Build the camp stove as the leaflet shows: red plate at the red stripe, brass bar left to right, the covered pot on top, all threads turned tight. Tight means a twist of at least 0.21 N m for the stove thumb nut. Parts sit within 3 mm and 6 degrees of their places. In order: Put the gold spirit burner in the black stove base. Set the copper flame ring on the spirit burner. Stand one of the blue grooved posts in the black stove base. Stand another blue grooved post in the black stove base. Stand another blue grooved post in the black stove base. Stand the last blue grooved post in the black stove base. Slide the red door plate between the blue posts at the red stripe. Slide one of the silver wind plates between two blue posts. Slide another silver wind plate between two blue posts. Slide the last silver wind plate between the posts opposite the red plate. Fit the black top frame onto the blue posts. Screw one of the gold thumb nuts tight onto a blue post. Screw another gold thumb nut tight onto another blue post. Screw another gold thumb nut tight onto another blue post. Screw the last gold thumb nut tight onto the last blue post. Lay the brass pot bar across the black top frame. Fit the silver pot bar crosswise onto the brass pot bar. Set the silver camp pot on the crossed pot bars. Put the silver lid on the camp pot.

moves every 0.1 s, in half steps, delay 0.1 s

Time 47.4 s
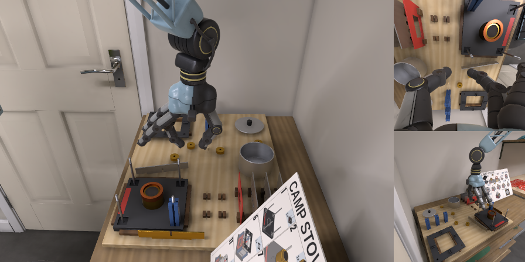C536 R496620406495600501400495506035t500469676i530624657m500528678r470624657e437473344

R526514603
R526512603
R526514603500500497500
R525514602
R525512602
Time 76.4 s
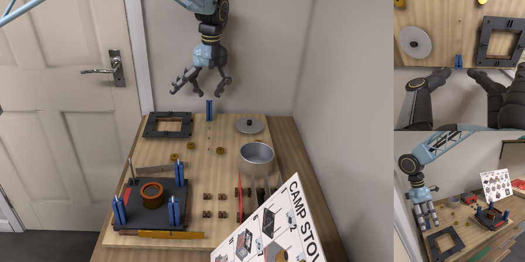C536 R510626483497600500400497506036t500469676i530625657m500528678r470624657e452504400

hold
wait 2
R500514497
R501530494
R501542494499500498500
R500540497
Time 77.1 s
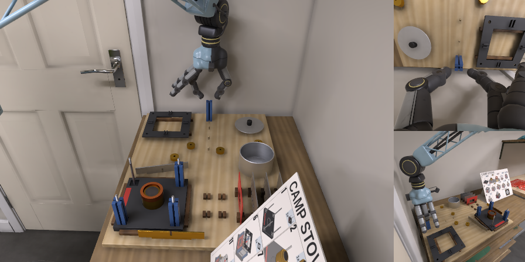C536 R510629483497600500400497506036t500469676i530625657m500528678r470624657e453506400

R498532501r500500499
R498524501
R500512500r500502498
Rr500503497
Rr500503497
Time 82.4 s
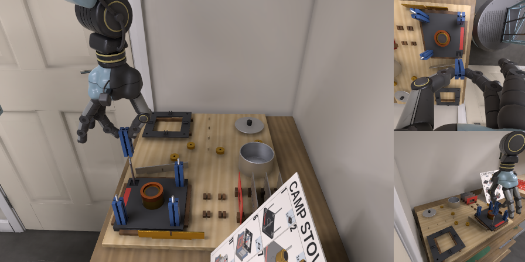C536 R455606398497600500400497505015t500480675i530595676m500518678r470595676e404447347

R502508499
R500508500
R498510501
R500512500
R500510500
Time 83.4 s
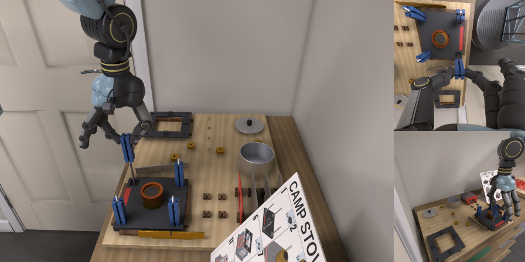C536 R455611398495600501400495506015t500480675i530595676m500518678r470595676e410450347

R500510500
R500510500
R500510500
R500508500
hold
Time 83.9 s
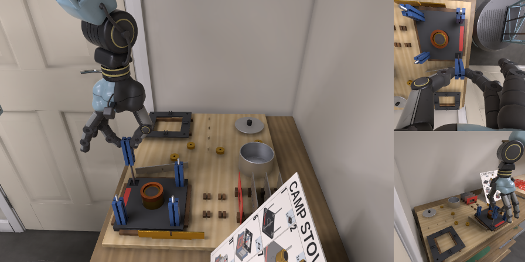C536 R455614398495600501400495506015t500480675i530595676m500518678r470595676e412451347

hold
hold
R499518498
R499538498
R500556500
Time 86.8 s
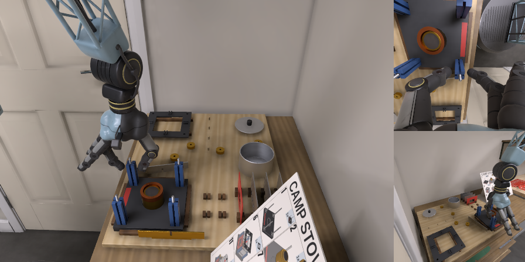C536 R455634398495600501400495506035t500470676i530620661m500529678r470621660e427462354

Ri500505496r500503498
Ri500505496
R499494498i500503497r500504496
R499486498i500502498
R500470500
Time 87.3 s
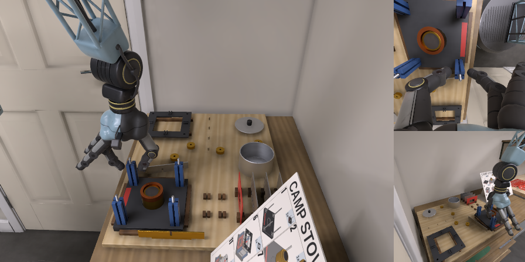C536 R455633398495600501400495506035t500470676i530623659m500529678r470624657e427462354

R500454500i500504496
R500456500
hold
hold
R500502500
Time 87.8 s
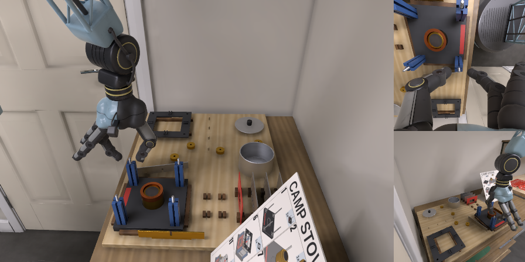C536 R454625398496600501400496506035t500470676i530622659m500529678r470625657e421457351

hold
hold
R506474498t500501500i500503498m500498500
R516450495t500505500m500494500
R546448488t500508500m500491500
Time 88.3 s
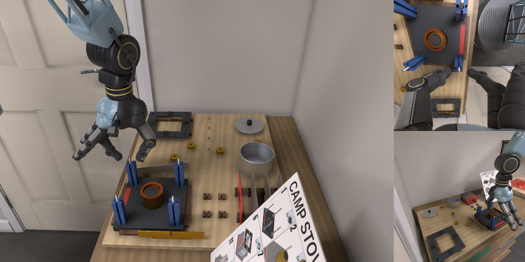C536 R455624398495600501400495506035t500470676i530623659m500528678r470625657e420456350

R577470479499500498500t500510500m500490500
R602494472499498496500t500504500m500494500
R605510470t500504500m500496500
R605518470499500496500m500496498r500500501
R607520472501502494500t500509497i500495504m500486494r500495504
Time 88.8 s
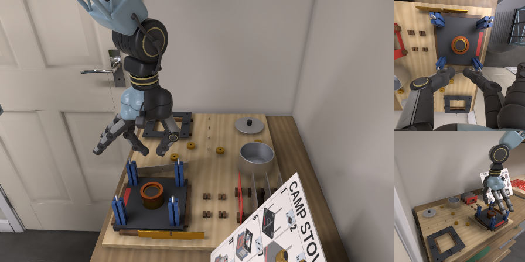C536 R471617393497600500400497505016t500478676i530624657m500518678r470625657e422459342

R605520473500500493500t500502500i500501500m500499500r500499500
R605518470500500493500t500503499i500500501m500497499r500499500
R607520472500500493500t500508497i500495504m500489496r500501499
R607520472500500493500t500499501i500500499m500504502r500505496
R604520471i500503497r500505496
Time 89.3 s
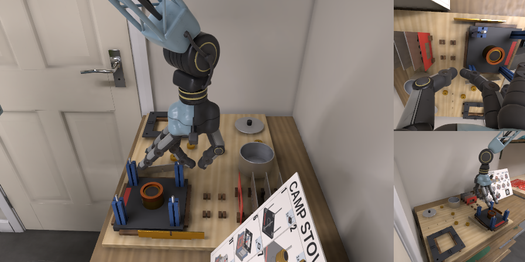C536 R501622385501600500400501506000t500485674i530623659m500508675r470618663e434471337

R599518472498500494500i500509492
R583516477498500494500m500504501r500504496
R559510485i500504496
R530504493r500503497
R509502498500500497500r500505496
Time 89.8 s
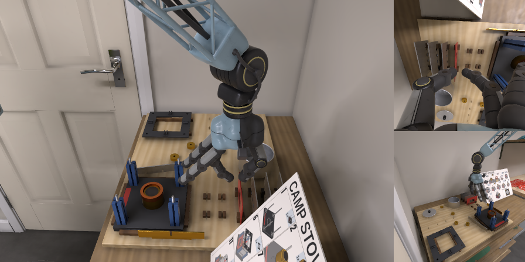C536 R524626378504600500400504506010t500482676i530624658m500516678r470622660e444483335

Ri500502498
R498498501r500502498
hold
Ri500505496
hold
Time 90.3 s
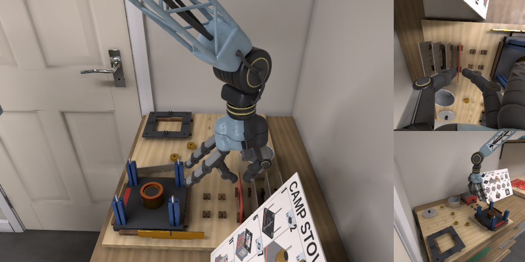C536 R525627378505600500400505506010t500482676i530621660m500516678r470625657e444483335

Ri500503497
hold
hold
R501514502
R501530502
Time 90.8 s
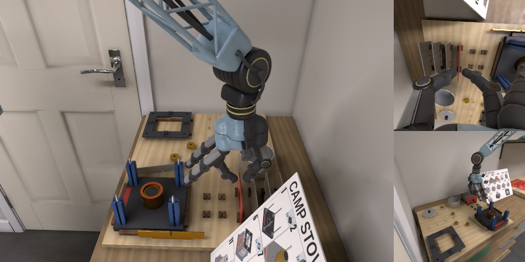C536 R525627378505600500400505506010t500482676i530625657m500516678r470625657e444483335

R503540500
R502538499
R499530498
R498522501
R500510500
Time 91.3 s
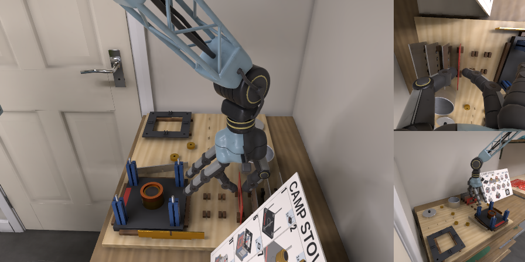C536 R525636378505600500400505506010t500482676i530625656m500516678r470625657e448488335

hold
hold
Rt500503500m500497500
Rt500504500m500495500
Rt500504500
Rt500504500m500495500
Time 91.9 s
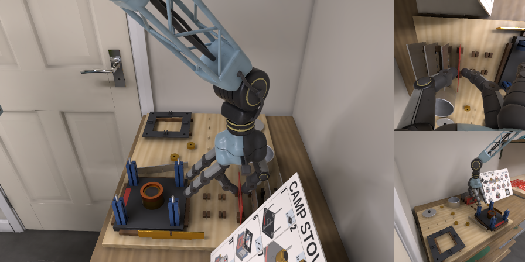C536 R525636378505600500400505506006t500484676i530625656m500514678r470625657e448489336

Rt500504500m500495500
Rt500501500i500499501m500498499
Rt500507497i500495504m500488494r500496504
Rt500514493i500493506m500478488r500493506
Rt500517491i500493506m500474486r500493506
Ri500492506r500492506
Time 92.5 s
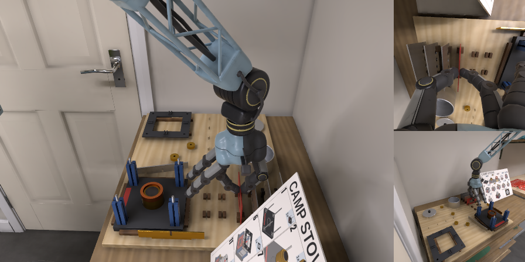C536 R525636378505600500400505506000t500487676i530622659m500509677r470623659e448489336

Rt500517492i500492506r500492506
R500484500i500492506r500492506
R500460500i500492505r500492505
R493430500i500492505r500492505
R483410501i500492505r500494504
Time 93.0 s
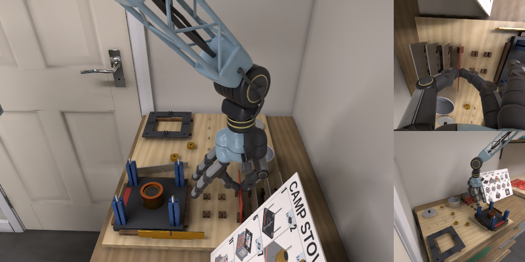C536 R525633378505600500400505506000t500488675i530609669m500508677r470609669e447487335

R460412500500500503500i500492505r500494504
R428434505501500504500
R405456504500500507500i500497501r500499500
R395464504500500507500
R395466504500500507500
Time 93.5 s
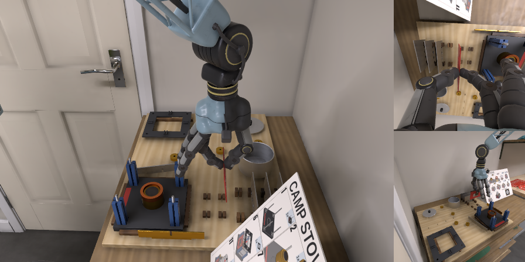C536 R512615379503600500400503506000t500489675i530599675m500508677r470601674e434471334

R395466504500500507500i500497501r500497501
R395466504499500508500
R395464504499500508500i500497501r500496502
R396464506502500509500i500498501r500496502
R395466504502500509500
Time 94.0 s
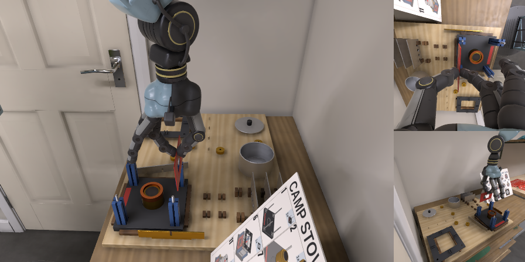C536 R485606380499600499400499506000t500489675i530596676m500508677r470599675e417457335

R395468504502500509500
R394472506499500508500
R405496504499500508500
R427540503500500507500
R457566503
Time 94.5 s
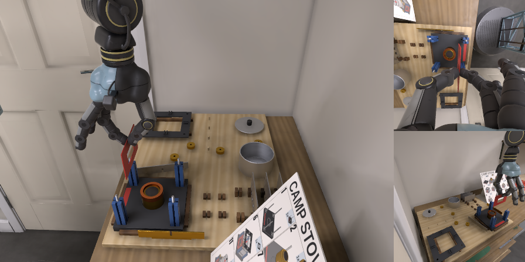C536 R459599382493600499400493506000t500489675i530595676m500508677r470596676e399446338

R481566502
R493542500
R500518500
R502504499
hold
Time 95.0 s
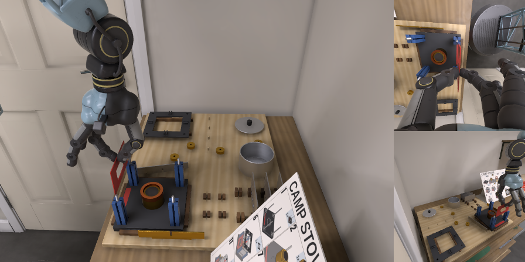C536 R453612382491600500401491505000t500489675i530595676m500508677r470596676e407450338

hold
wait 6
R503502500502500496500
R504506499
R502508499500502497500
R500510500
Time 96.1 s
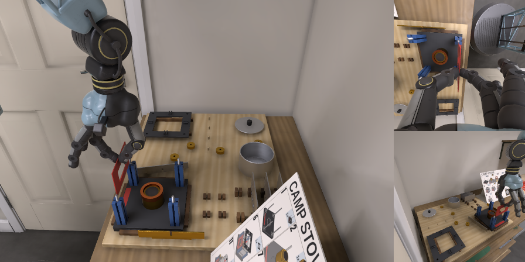C536 R453613382493600501400493506000t500489675i530595676m500508677r470596676e407450338

R500510500
R499510498
R499510498
R500508500
hold
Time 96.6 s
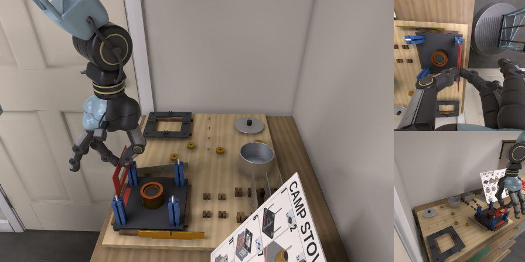C536 R453615382493600500400493506000t500489675i530595676m500508677r470596676e409451338

R500502500
hold
hold
R500514500
R500532500
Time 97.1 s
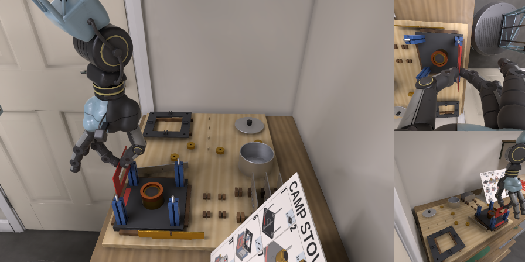C536 R453616382493600500400493506000t500489675i530595676m500508677r470596676e409451338

R500548500
R500552500
R499550498
R500542500
R500530500
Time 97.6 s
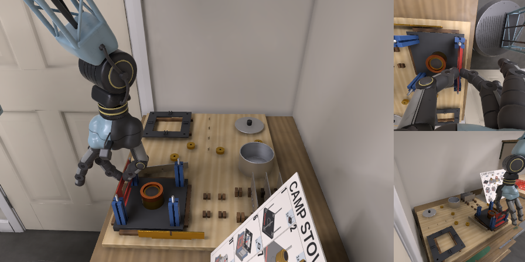C536 R453628382493600501400493506000t500489675i530595676m500508677r470596676e419457340

R500518500
R500512500
R500510500
hold
hold
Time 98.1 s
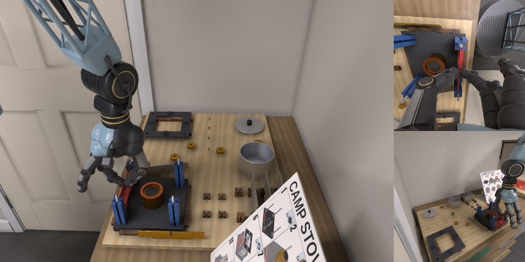C536 R453633382493600501400493506000t500489675i530595676m500508677r470596676e424460342

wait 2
Rt500513494m500481491r500499500
Rt500504498m500493497
Rt500499500m500501500r500501500
Rr500501500
Rt500499500
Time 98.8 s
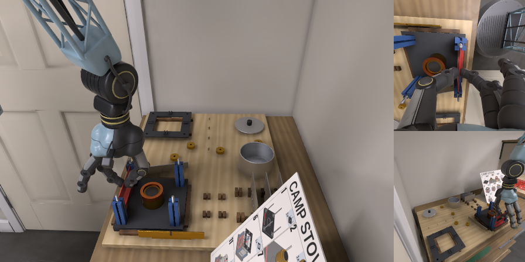C536 R453633382493600500400493506000t500487675i530595676m500510677r470596676e424460342

Rt500499500m500500499
Rt500497500m500502500
Rt500493500i500510495m500507500r500509495
Rt500493500i500519490m500507500r500517490
Rt500496501i500519489m500505501r500517490
Ri500515490r500516489
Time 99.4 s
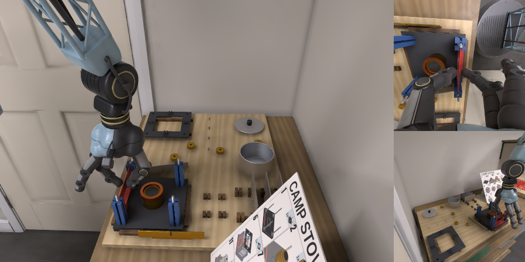C536 R453633382493600500400493506010t500481675i530604672m500515677r470604672e424460342

Ri500509493r500513490
Ri500509493
Rr500506495
R500498500i500505496
R500492500
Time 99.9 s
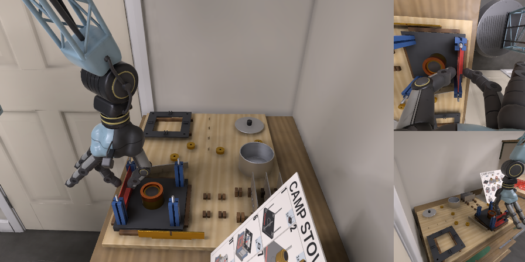C536 R453633382493600500400493506014t500480676i530622660m500518678r470623658e424460342

R500482500
R500468500i500501499
R500460500i500502498
R500472500
hold
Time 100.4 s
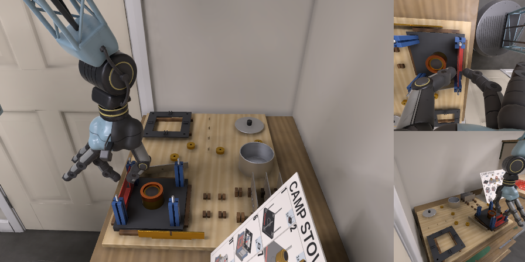C536 R453627382493600500400493506014t500480676i530623659m500518678r470625657e419457340

R500500500
Ri500503497
hold
hold
R520486500t500502499i500502498m500497499
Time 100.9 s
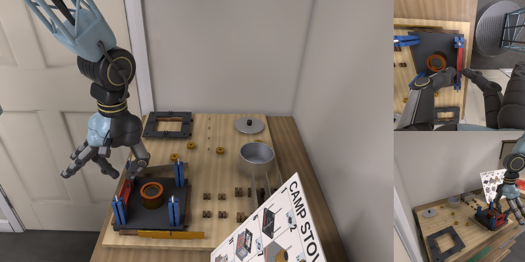C536 R453625382493600500400493506014t500480676i530623659m500518678r470625657e418456340

R542476499500500497500t500505498i500500499m500492497r500498502
R575482496t500502499i500502498m500498499r500499500e511510492
R598498496499498496500t500504499i500501499m500494498r500498502e534526492
R613508497499498496500t500499501i500505496m500503502r500502498e548538491
R615508496501500494500
